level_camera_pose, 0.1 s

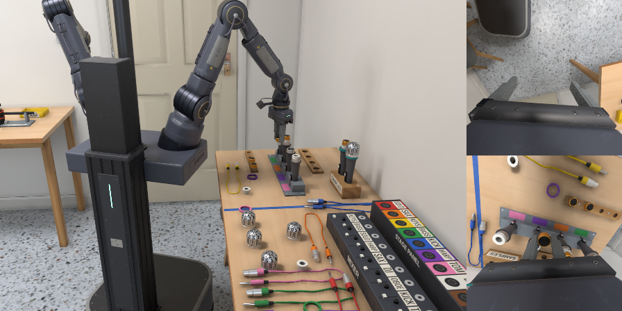R 183 561 1533, 0 100 0, -43 0 90, 25. L -681 447 1892, 0 100 0, -96 0 26, 110. Base. Camera 734, 0 38 92, 100 0 0
R546640633500600500457500590025 L330612723500600500404500526110 B500500500

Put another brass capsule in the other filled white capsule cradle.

R553637621500600500457500590014
